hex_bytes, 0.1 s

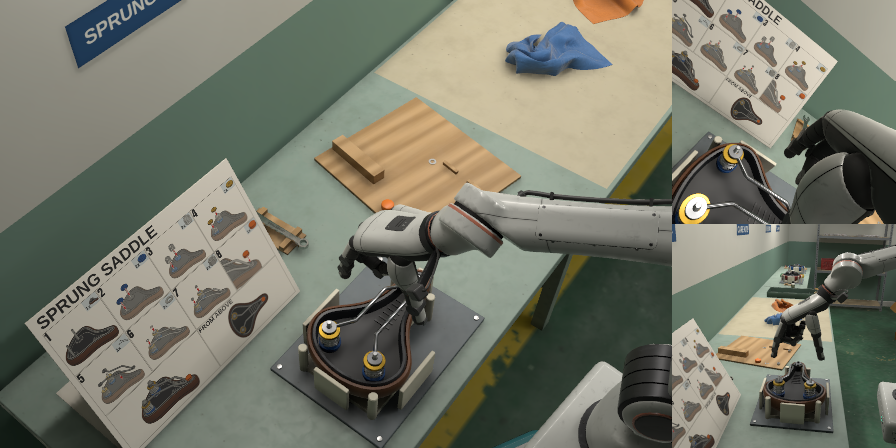R 68 1083 747, 1 100 -1, -78 1 63, 88, tips 21 -8 177, 25 140 179, 8 63 121, -14 57 94, -30 55 84. Base. Camera 1256, 0 77 63, 100 1 0

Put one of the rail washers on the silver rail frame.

800800800800800800452800800800800800800800800800800800800800800800800800800
